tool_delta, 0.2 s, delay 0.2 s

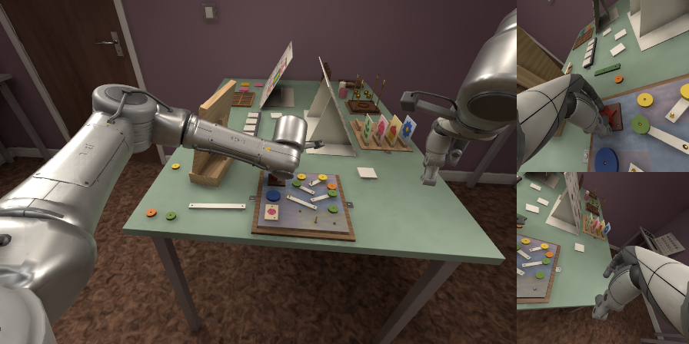R 320 288 373, 0 100 0, 55 0 84, 24, tips 15 23 122, 17 79 124, 6 47 80, -11 43 71. L 58 484 618, 0 100 0, 28 0 -96, 4, tips 17 -37 122, 18 -67 123, 7 -47 80, -11 -44 71. Base. Head 23 37. Camera 530, 0 61 79, 100 0 0

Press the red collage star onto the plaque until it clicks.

R500500500500500500499t500501500i500499500m500500499r499500499 L500500502500500500497t501494500i501506500m500500501r500500500 B500500500 E500500
